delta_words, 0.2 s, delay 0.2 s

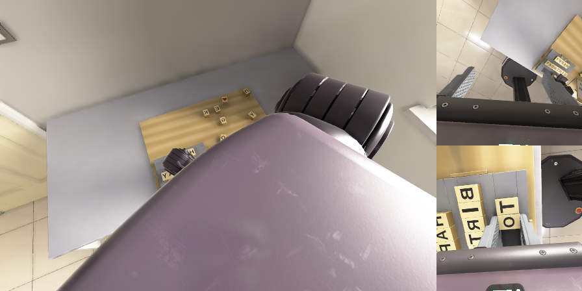R -80 718 216, 19 98 7, 37 0 -93, 33. L -500 217 103, 0 100 0, 64 0 77, 110. Base. Head -50 64. Camera 759, 0 90 44, 100 0 0

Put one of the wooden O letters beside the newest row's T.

R right 0 open 13 L right 0 tipaway 0 B500500500 E501500
